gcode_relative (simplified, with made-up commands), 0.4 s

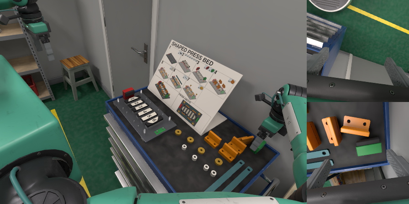R 707 -428 80, -2 1 -100, 98 -20 -2, 109. L 298 379 275, 0 0 -100, 0 100 0, 110. Base. Camera 109 -388 593, 58 50 -64, 69 -73 5

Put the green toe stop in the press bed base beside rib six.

T1 G91 G1 X2.0 Y-1.8 Z-10.7 A-0.2 B0.1 C0.3 S108.7
T2 G91 G1 X-0.2 Y-0.3 Z0.2
